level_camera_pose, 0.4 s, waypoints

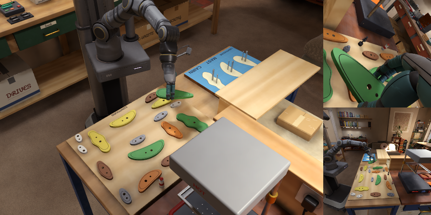R 19 767 892, 0 100 0, -6 0 -100, 46, tips 13 10 104, 18 68 106, 3 69 105. Base. Camera 916, -2 69 73, 100 2 0
R505692473500600500494500400046t500500500i500500500m500500500 B500500500

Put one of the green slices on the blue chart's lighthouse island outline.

R504692473500600500494500400031t501519497i499489499m500492499 B505505508
